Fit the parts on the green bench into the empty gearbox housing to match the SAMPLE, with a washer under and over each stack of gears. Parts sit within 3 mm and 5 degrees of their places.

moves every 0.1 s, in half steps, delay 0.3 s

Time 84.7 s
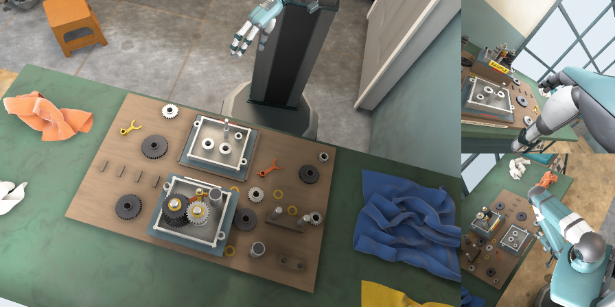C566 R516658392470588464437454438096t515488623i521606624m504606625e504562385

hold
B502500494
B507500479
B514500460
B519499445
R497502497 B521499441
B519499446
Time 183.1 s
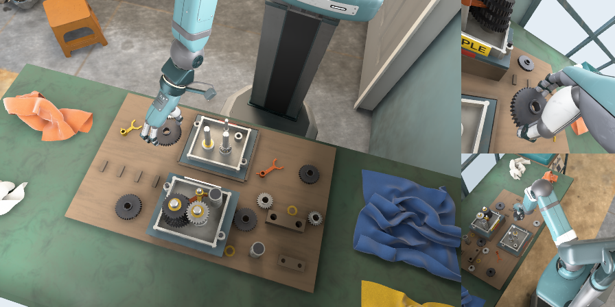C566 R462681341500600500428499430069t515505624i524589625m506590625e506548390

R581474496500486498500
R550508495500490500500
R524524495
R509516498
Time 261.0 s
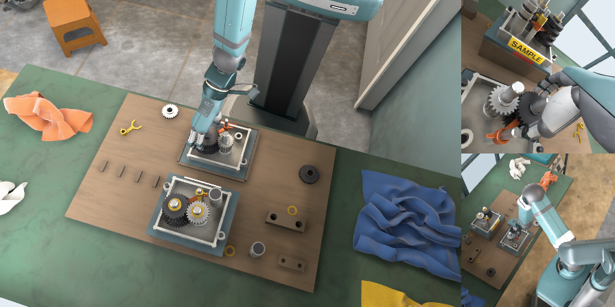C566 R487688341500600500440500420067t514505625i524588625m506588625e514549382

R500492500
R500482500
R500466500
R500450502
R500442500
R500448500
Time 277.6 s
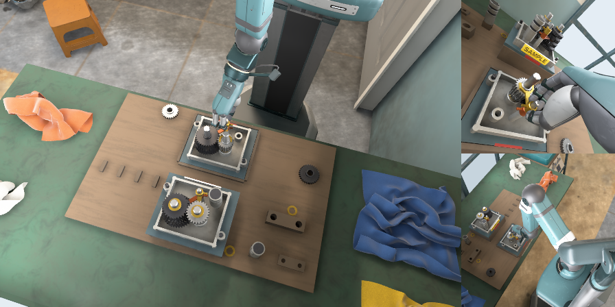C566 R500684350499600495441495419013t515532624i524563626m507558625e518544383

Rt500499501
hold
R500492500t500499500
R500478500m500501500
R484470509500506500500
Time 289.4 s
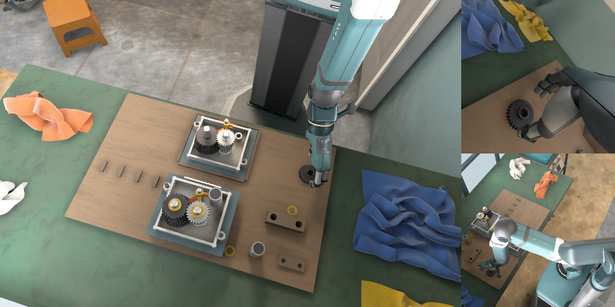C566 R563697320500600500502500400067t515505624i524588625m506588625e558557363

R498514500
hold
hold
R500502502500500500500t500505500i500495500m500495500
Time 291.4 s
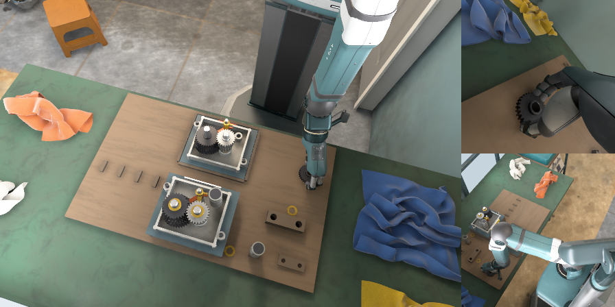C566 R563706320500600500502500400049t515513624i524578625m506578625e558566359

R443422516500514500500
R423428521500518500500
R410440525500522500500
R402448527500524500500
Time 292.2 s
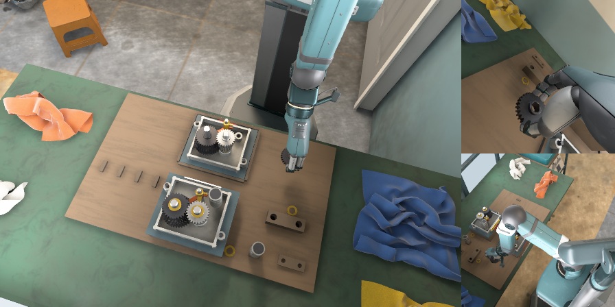C566 R543684325500600500485500401049t515513624i524578625m506577625e546545372

R392460531500526500500
R392458531500526502500
R390460532500526502500
R390464532502526500500
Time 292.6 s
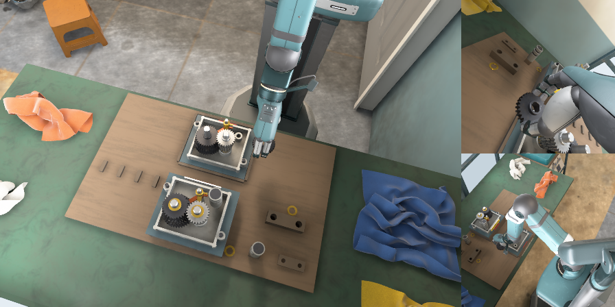C566 R525676330501600500469500405049t515513624i524578625m506577625e536538381

R393476529502526500500
R402488527500522500500
R432512519500516502500
R462528512
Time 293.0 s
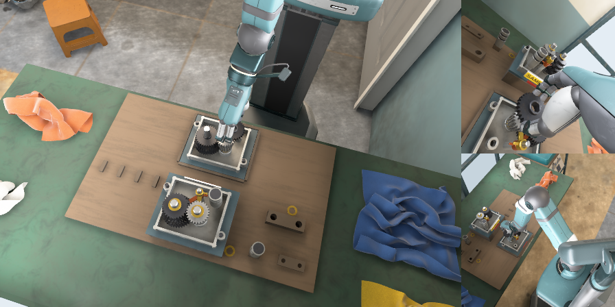C566 R502668337500600500450500414049t515513624i524578625m506577625e528533390

R485526505
hold
R499500504500500500500
hold
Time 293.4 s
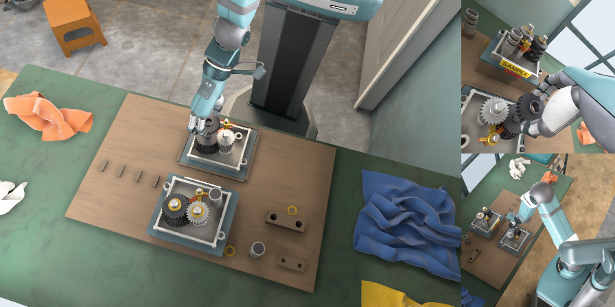C566 R488669340500600500440500420049t515513624i524578625m506577625e522535392

R500498500
hold
R500504500
R500512502
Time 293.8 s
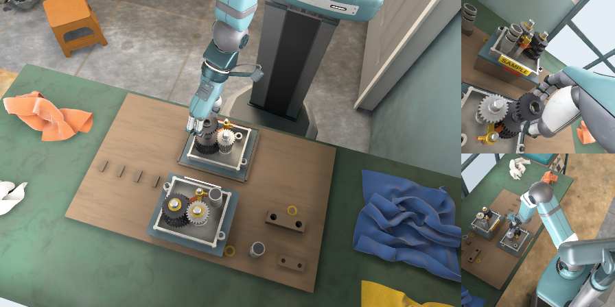C566 R487671341500600500440500420049t515513624i524578625m506577625e521536391

R498522500
R498526500
R500532500
R500540500
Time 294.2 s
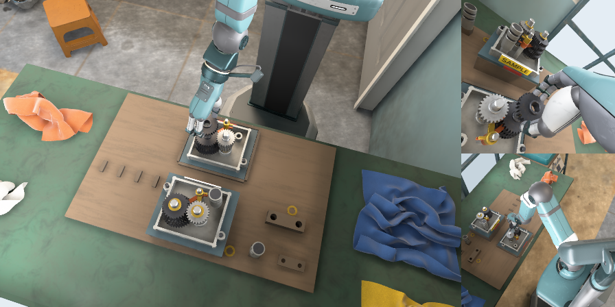C566 R487672341500600500440500420049t515513624i524578625m506577625e520537391

R500540500
R500530500
R500516500
hold
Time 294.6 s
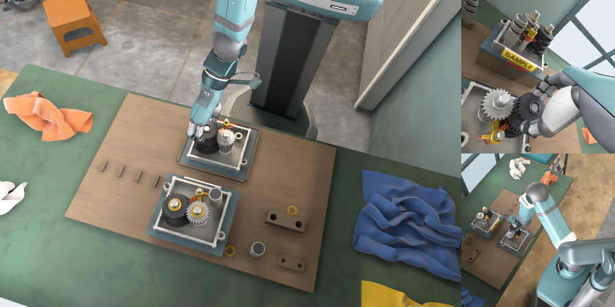C566 R487678341500600500440500420049t515513624i524578625m506577625e517542387

hold
hold
Rt501514499i499493499m500493499
Rt500505500i500498500m500498500
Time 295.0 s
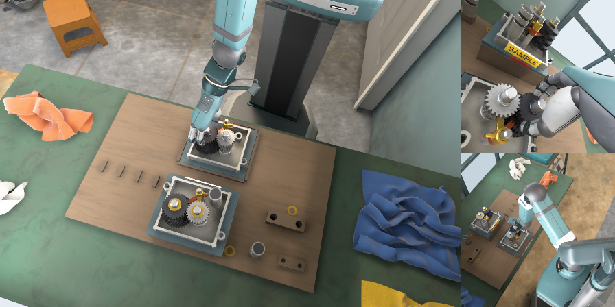C566 R487683341500600500440500420049t515513624i524577625m506577625e515545384

Rt500499500i500501500m500501500
Rt500497500i500503500m500503500
Rt500495500i500505500m500505500
Rt500495500i500507500m500507500
Rt500498500i500505500m500505500
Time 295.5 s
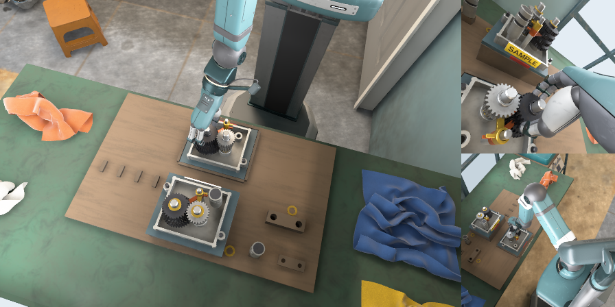C566 R487683341500600500440500420052t515512624i524579626m506579625e515545384

hold
hold
hold
R500498500
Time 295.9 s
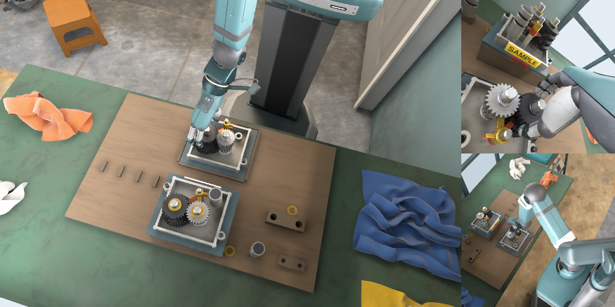C566 R487683341500600500440500420063t515508624i524585626m506585625e515545384

R500484500
R503468497500498500500
R517448481502490502500
R534440461505478505500
R551448438506468508500
R565462421506462510500
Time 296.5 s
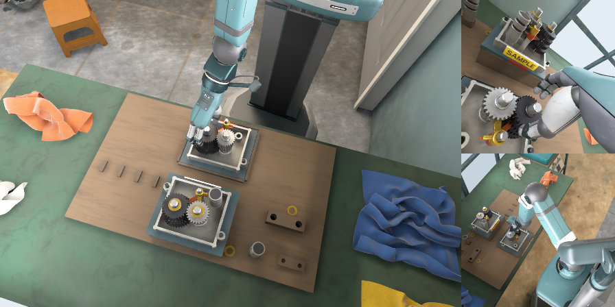C566 R487679340500600500441500419063t515508624i524585626m506585625e517543386

R571478412506458510500
R574488408506458512500
R573494406505458513500
R568494401505458513500
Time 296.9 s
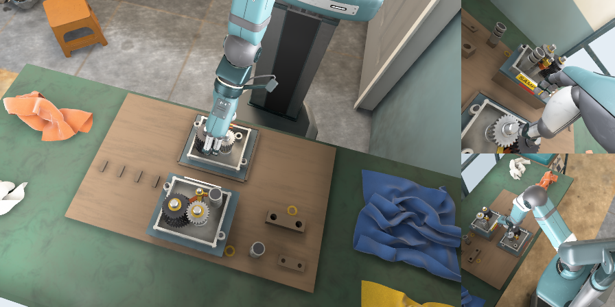C566 R498669327493600503461500408063t515508624i524585626m506585625e526537387

R559496396505460513500
R549496394503464513500
R539498392503466513500
R531498390503470513500
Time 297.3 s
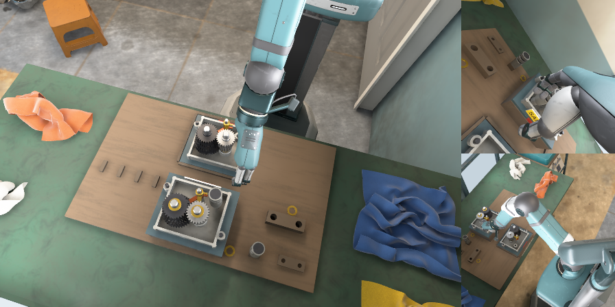C566 R511668308483598504490503401063t515508624i524585626m506585625e534539380

R525500389501472513500
R523504390501476513500
R519514398500478510500
R516528411500484508500
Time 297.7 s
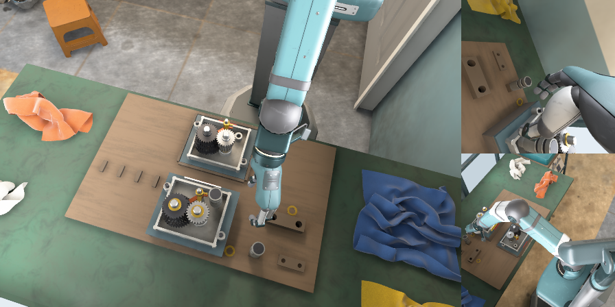C566 R517667286473596502513506401063t515508624i524585626m506585625e538547371

R511540443499490504500
R506544475
R501528496498498502500
hold
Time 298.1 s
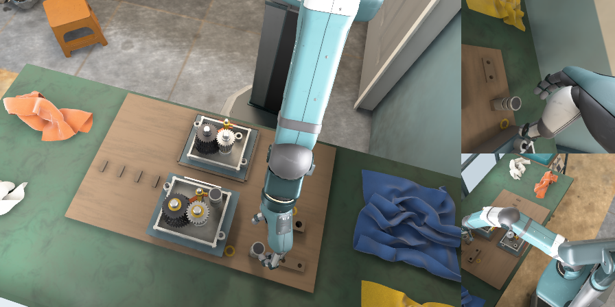C566 R520671266466594499526509404063t515508624i524585626m506585625e540561362

R500502502
hold
hold
hold
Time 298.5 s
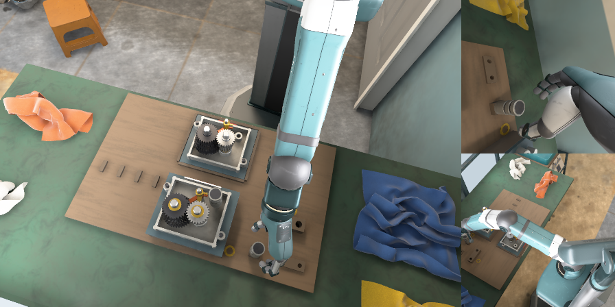C566 R521676265465594498527508404063t515508624i524585626m506585625e541567360

R500502500t500506500i500490500m500495500
R500508498
R498520498t500506500i500495500m500495500
R498530498t500504500i500497500m500495500
R500540500t500504500m500495500
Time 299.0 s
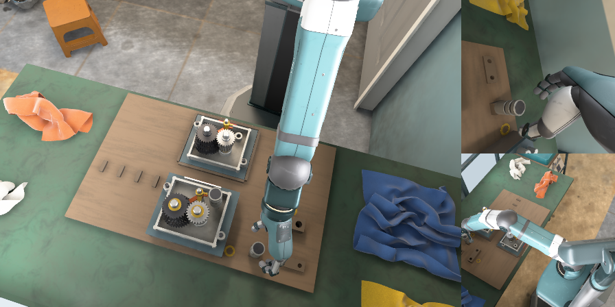C566 R521676265465594498527508404062t515508624i524585626m506585625e541568360

R500542500t500504500
R500534502i500498500m500499500
R500522500t501508499i499496499m500496499
R500512500t500501500i500500499m500499500
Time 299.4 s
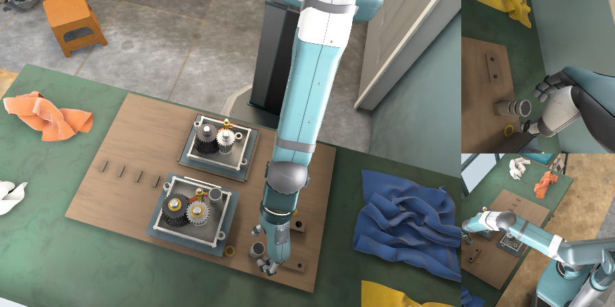C566 R521681264465594498527508404046t515515624i524576626m506577625e540572358

Ri500501500
hold
hold
Rt500505500i500495500m500495500
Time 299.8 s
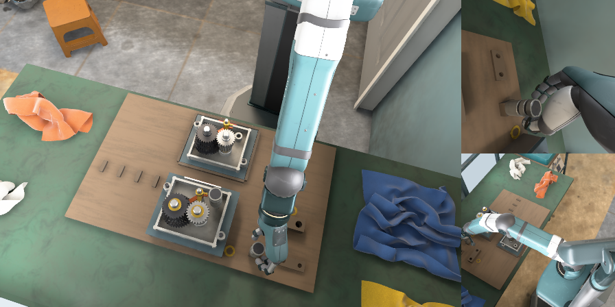C566 R521687264465594498527508404037t515521624i523573625m506574625e540576357

Rt500505500
Rt500505500i500495500m500495500
Rt500504500i500495500m500495500
Rt500504500i500495500m500495500
Rt500504500i500495500m500495500
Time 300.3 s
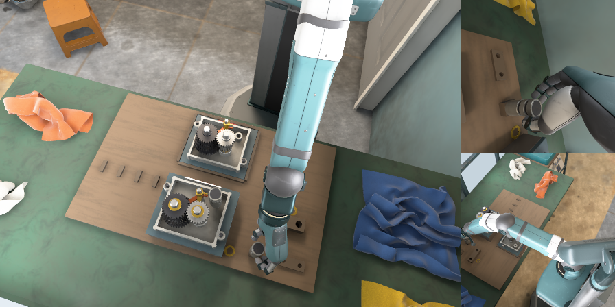C566 R521687264465594498527508404034t515522624i524571625m506571625e540576357

Rt500505499i500497499m500498499
Rt501517496i499492498m500493497
Rt503528490i498487495m499488494
Rt503531488i498484495m499486494
R500490500t503531488i498483495m499484494
R500474500
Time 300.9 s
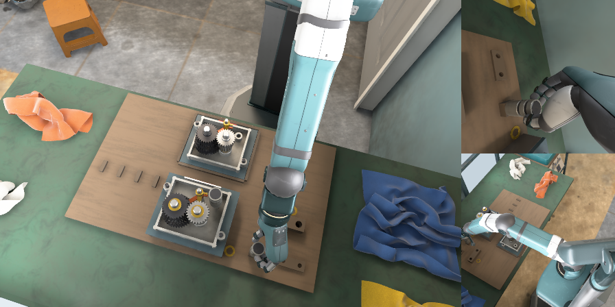C566 R521687264465594498527508404026t515526624i524567625m506566625e540576357

R500454500
R499436504
R498422518500502500500
R495416542
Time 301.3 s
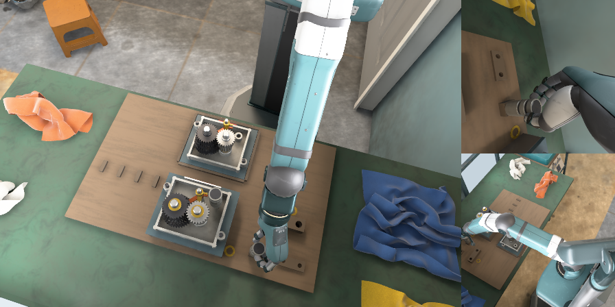C566 R521686264465594498527508404023t515528624i525567625m506566625e540574357

R493424568500504500500
R492444590500504500500
R491466603502506500500
R488484608502506500500
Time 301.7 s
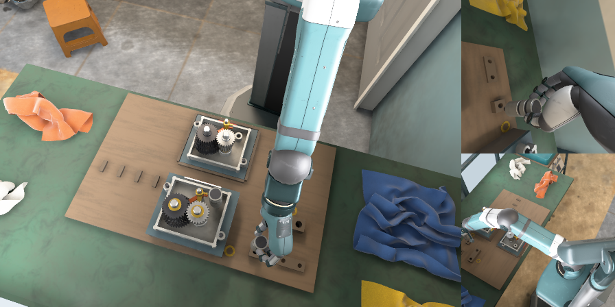C566 R520672268465594498527508404023t515528624i525566625m506566625e541562362

R487494612502508500500
R487500612502508500500
R489502612502508498500
R487502612502510500500
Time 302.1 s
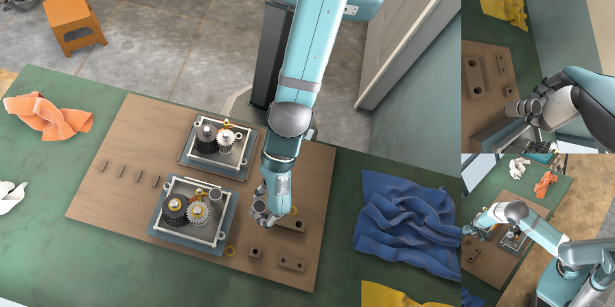C566 R519664287465594499523508403023t515528624i525566625m506566625e540545373

R487502612502510500500
R487502612502510500500
R487506610502510500500
R485510609502512500500
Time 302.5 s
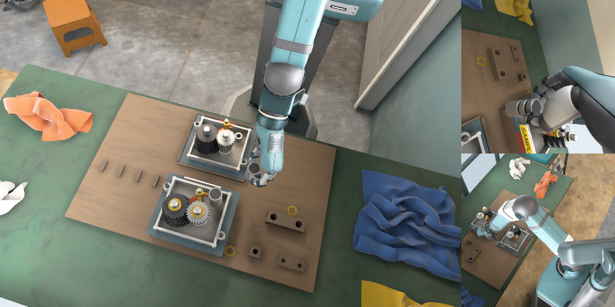C566 R517664310466594501518508402023t515528624i525566625m506566625e539536382

R486518606502512500500t503530488i496483494m500484493
R488526596500512500500
R490536572500510500500
R493542537
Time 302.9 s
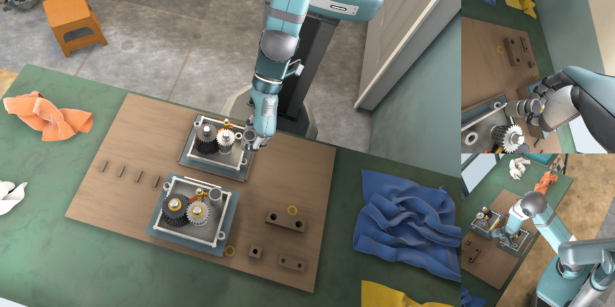C566 R515666332466594504511508401023t515528624i525566625m506566625e537531389

R495536513
R498518502
hold
hold
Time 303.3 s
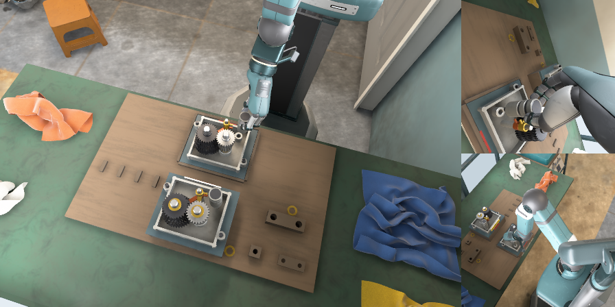C566 R513673347466594506504507400023t515528624i524566625m506566625e533533387

hold
hold
R492502498500502500500
R488508497
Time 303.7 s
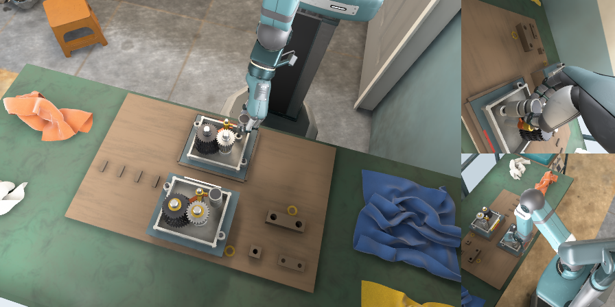C566 R513675347466594506504508400023t515528624i524566625m506566625e532535385

R490512498500502500500
R496512499
R498510500
R500512502
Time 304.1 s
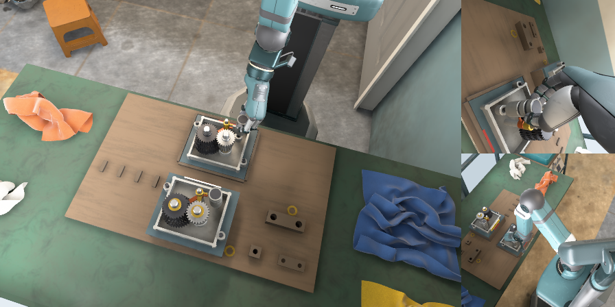C566 R512676347466594506503508400023t515528624i524566625m506566625e531536384

hold
hold
hold
hold
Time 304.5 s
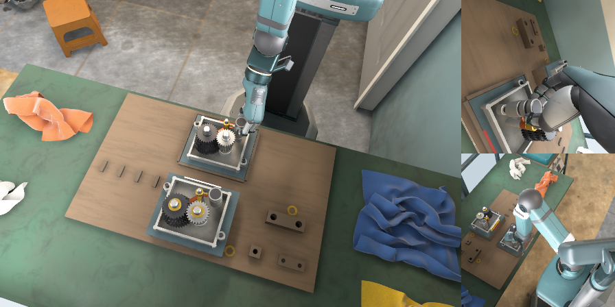C566 R511679346466594507503508400023t515528624i524566625m506566625e529539382

R497506503500502500500
R495512505
R495516503
R498514502
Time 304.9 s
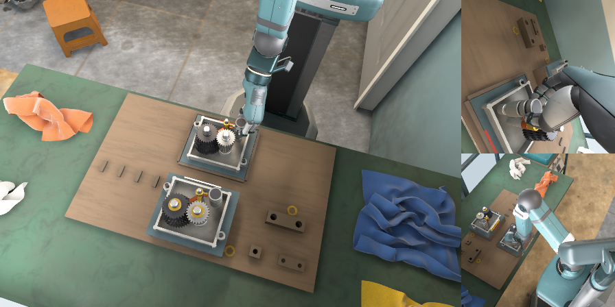C566 R511680347466594507503508400023t515528624i524566625m506566625e529539382

hold
hold
hold
hold
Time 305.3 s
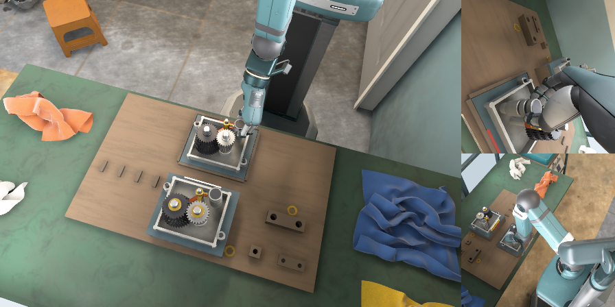C566 R510683347466594507502508400023t516528624i524567625m506566625e528542380

hold
R498502502t501516496i499491498m500492497
Rt500499500i500499500m500499500
R500500502t500498500i500502500m500502500
Rt500497500i500505500m500504500
Rt500493500i499508500m500508500
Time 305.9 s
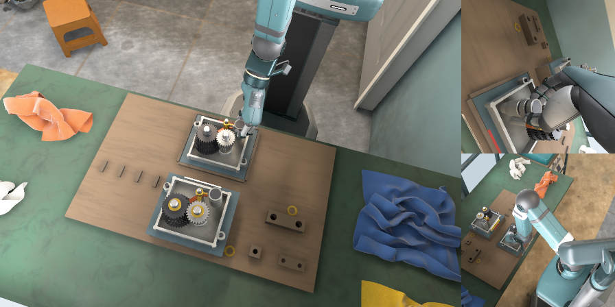C566 R510683347466594507502508400024t516527624i524566625m506566625e528543379

Rt500493500i500507500m500508500
Rt500496500i500503500m500504500
hold
Rt500501500i500499500
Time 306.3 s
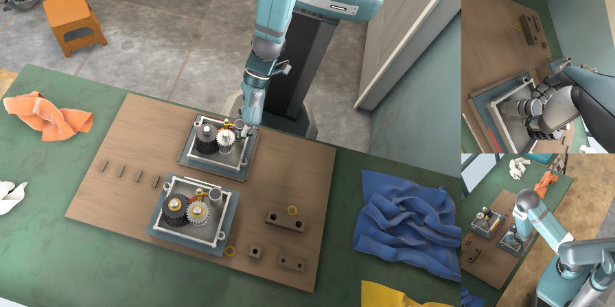C566 R510683347466594507502508400036t516521625i524573626m506572626e527543379

hold
R500490500
R500476498
R501460486498500500500
R507448463496498499500
R511450435492496498500
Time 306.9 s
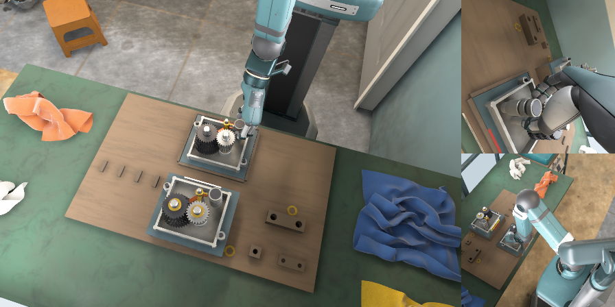C566 R510683347466594507502508400040t516520624i524574626m506574626e528542380

R514466411490496498500
R517484397489496495500
R519498391489496495500
R516504393487498495500
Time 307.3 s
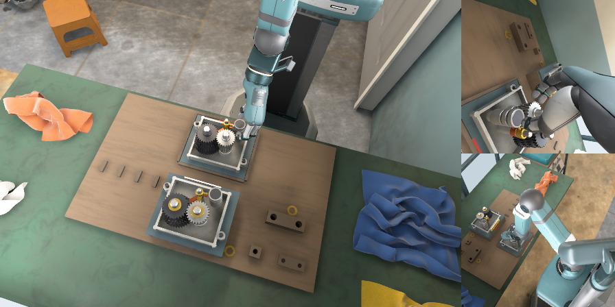C566 R511675342466594505503506400040t516520624i524574626m506574626e532535385

R514508392485500494500
R508508391483504494500
R498510391483506494500
R490510391483506494500
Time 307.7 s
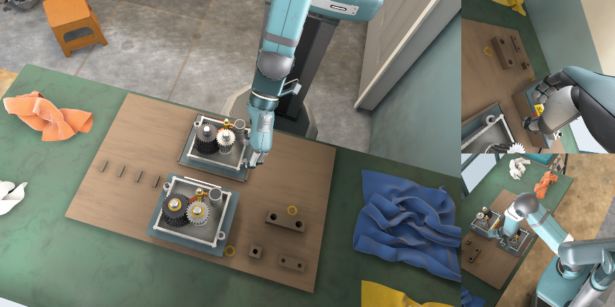C566 R514672319469595496505498400039t516520624i524574626m506574626e536539379

R481510393485508493500
R475510396485510493500
R468512396485510493500
R466518398485510494500
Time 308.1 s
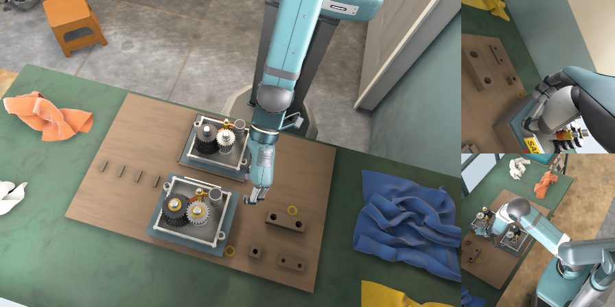C566 R514674296473595487502487401039t516520624i524574626m506574626e536549371

R463528401485508494500
R467542412487508495500
R473556428489506495500
R482562453492504498500
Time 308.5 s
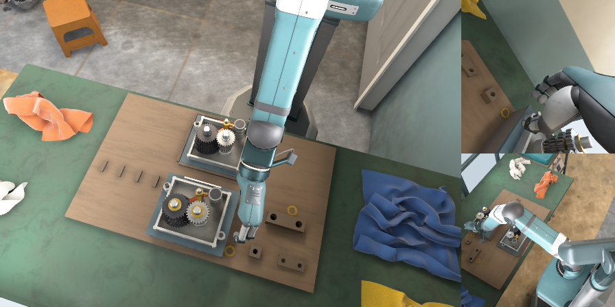C566 R509677275477595480494478403039t516520624i524574626m506574626e534561364

R490558479494502499500
R497542495
hold
R500506500
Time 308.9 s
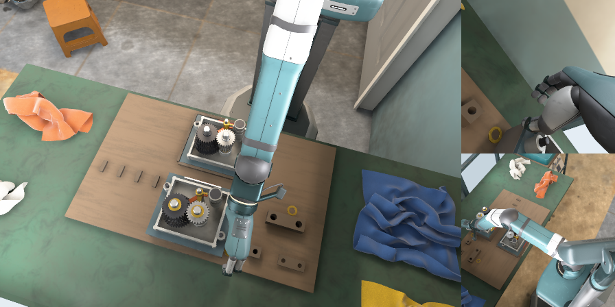C566 R503687259479594475489472405039t516520624i524574626m506574626e531580358

hold
hold
hold
R500526502
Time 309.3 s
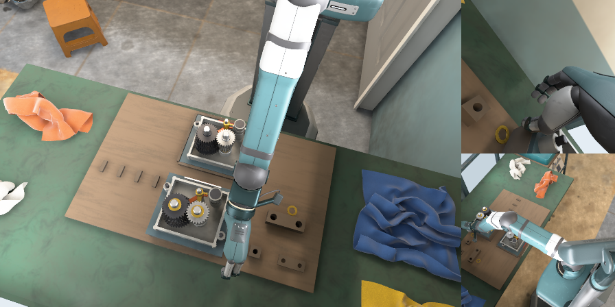C566 R503692259479594474488471405039t516520624i524574626m506574626e531585357

R500552502
R500562502
R500548500
R502528500
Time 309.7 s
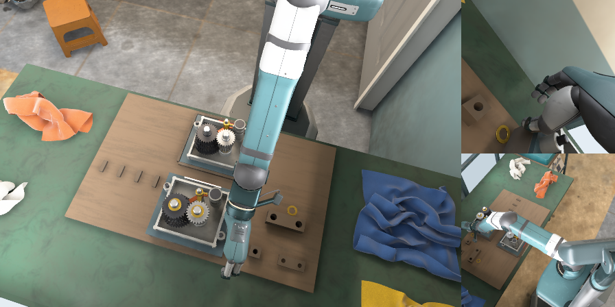C566 R503694259479594473488471405039t516520624i524574626m506574626e531587357

R505512503
R518506512500498500500
R530504521500496500500
R539502525500494500500
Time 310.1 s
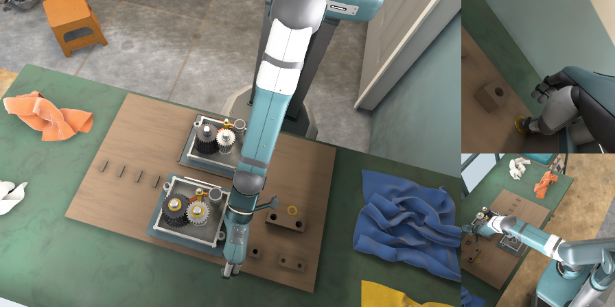C566 R503704259479594474488471405039t516520624i524574626m506574626e531596356

R539502525
R527502518500496500500t501497501
R512498509
R503480505t501496501
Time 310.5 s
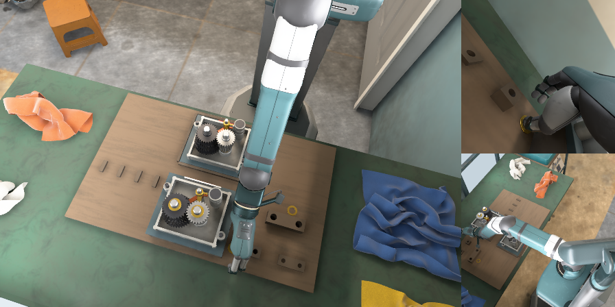C566 R508704262479594473491470405037t514522624i524574626m506574626e532592356

R499462504503502497500t501496500
R496456507516510485500t500499500
R493466513529518474500t500501500
R492474517536522469500t500502500
